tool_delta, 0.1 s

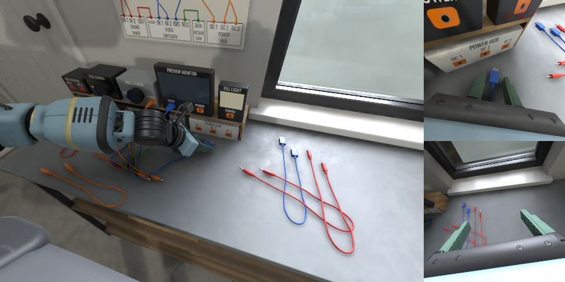R 431 166 154, 10 71 70, 99 1 -15, 110. L -24 413 386, 58 70 41, 57 1 -82, 36. Base. Head 17 46. Camera 430, 0 72 70, 100 0 0

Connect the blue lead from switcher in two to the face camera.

R500500500 L500500505 B500500500
